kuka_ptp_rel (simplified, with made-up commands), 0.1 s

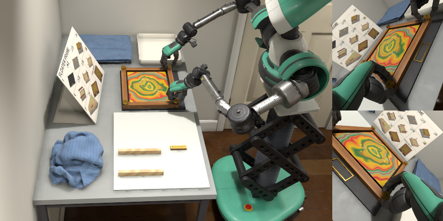R joints 73 87 -86 109 73 -35 15, 481 -379 49, -1 0 -100, 97 24 -1, 18, tips 14 29 124, 24 60 126, 6 63 126, -10 40 62, -21 39 56. L joints 70 20 -82 100 36 -67 51, 484 -86 49, 1 0 -100, -85 52 -1, 18, tips 16 -30 124, 24 -62 126, 6 -63 125, -10 -40 62, -21 -40 56. Torso joints 235. Base. Camera 820 1509 1300, -14 -76 -63, -99 12 7

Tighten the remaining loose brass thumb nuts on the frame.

R: PTP_REL {A1 -0.54, A2 -0.64, A3 0.41, A4 1.94, A5 -7.63, A6 -4.63, A7 13.51}
R: GRIP(2.5)
R: SET_thumb({thumb_x 0.0, thumb_y -2.1, thumb_z 1.0})
R: SET_index({index_x -0.8, index_y 1.1, index_z 0.2})
R: SET_middle({middle_x 0.6, middle_y 1.0, middle_z 0.1})
R: SET_ring({ring_x 0.0, ring_y -0.1, ring_z -0.9})
L: PTP_REL {A1 1.18, A2 0.72, A3 -0.26, A4 -1.78, A5 7.52, A6 4.07, A7 -11.44}
L: GRIP(2.5)
L: SET_thumb({thumb_x -0.1, thumb_y -2.1, thumb_z -0.1})
L: SET_ring({ring_x 0.3, ring_y 0.0, ring_z -1.7})
